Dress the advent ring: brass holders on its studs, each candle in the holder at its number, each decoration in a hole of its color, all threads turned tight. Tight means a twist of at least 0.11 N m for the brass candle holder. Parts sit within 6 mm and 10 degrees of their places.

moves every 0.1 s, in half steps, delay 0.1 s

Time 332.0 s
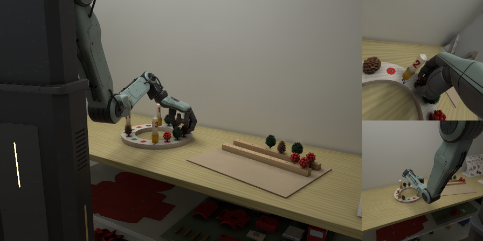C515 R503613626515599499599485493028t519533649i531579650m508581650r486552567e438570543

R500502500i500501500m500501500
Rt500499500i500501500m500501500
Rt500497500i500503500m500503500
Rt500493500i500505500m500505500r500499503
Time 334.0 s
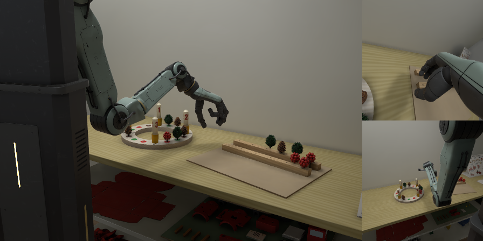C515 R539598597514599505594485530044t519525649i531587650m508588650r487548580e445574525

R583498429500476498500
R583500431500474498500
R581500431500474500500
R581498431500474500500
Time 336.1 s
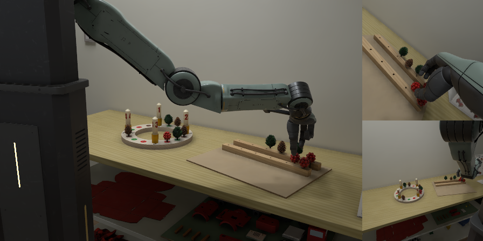C515 R601604547507599514548484586044t519525649i531587650m508588650r487548580e501545507

R500510500
R500520502
R500526500
R500528500
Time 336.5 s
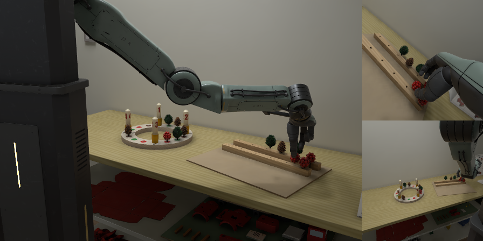C515 R601607547507599514548485586044t519525649i531587650m508588650r487548580e502544507

R500524500
R498518500t500503500i500498500m500498500
R500512500t500506500i500495500m500495500
R500506500
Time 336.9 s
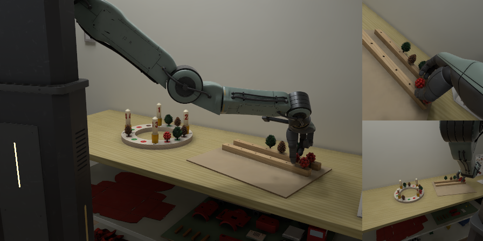C515 R601612547507599514548485586041t519526649i531586650m508586650r487548580e503543507

R500502500t500505500i500495500m500495500
Rt500504500i500495500m500495500
Rt500504500i500495500m500495500
Rt500499500i500495500m500495500
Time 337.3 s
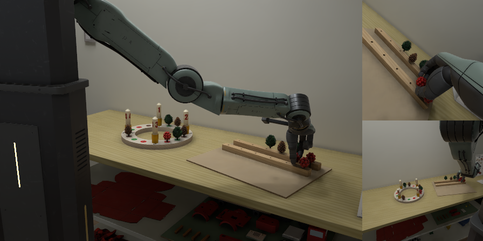C515 R601613547507599514548484586029t519532649i531580650m508580650r487548580e503543507

Rt500503499i500499499m500499499
Rt501508498i500499499m500499499r500501498
R500502500t501513497i499498499m500498498r500500496
Rt501511498
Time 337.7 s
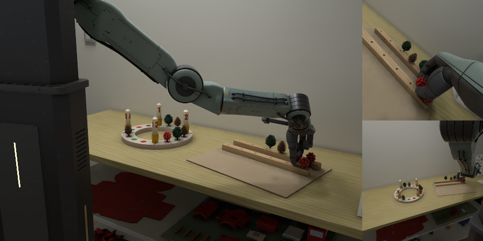C515 R601613547507599514548485586028t520533648i531579650m508579650r487549578e503543507

Ri499495499m500495499r500500496
Rr500500497
R500496500r500500497
R500482500r500501497
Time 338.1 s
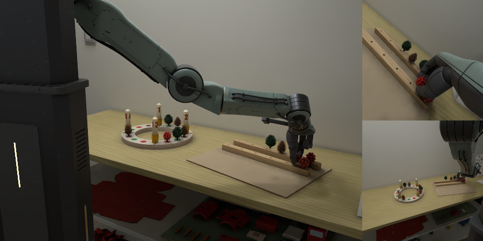C515 R601613547507599514548484586027t519534649i531579650m508579650r487548574e503543507

R498464502
R493446505r500501497
R486436510
R470442523r500501497
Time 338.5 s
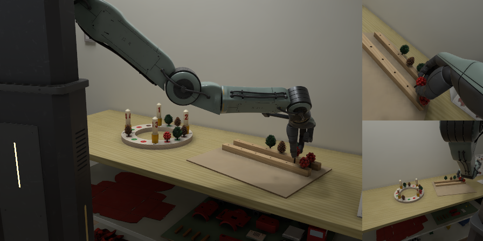C515 R600603547508599514548484586026t519534649i531579650m508579650r487550570e499546507

R455456535500502500500
R441470547500504500500
R427478558500504502500r500501499
R418488565500504502500
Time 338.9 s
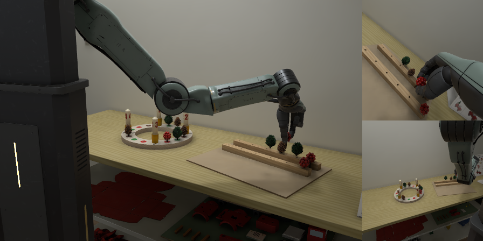C515 R589594556508599513550484585026t519534649i531579650m508579650r486551568e488557511

R413494568
R413498568502502500500
R413498568
R413498568500502502500
